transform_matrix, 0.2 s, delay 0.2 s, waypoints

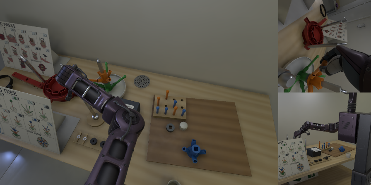R 626 19 205, 43 -30 -85, 51 86 -5, 4, tips 12 28 104, 20 45 105, 4 45 105, -8 36 47, -18 35 43. Base. Camera 188 -285 747, 56 6 -83, 4 -100 -5
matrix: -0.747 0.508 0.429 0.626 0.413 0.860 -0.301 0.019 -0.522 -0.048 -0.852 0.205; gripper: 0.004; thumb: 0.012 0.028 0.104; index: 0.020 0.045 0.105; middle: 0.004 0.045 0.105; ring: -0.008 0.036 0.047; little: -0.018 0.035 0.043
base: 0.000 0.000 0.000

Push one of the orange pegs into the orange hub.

matrix: -0.747 0.506 0.431 0.632 0.412 0.861 -0.297 0.014 -0.522 -0.044 -0.852 0.198; gripper: 0.000; thumb: 0.012 0.038 0.101; index: 0.019 0.042 0.104; middle: 0.005 0.038 0.101; ring: -0.009 0.036 0.047
base: 0.000 0.000 -0.001
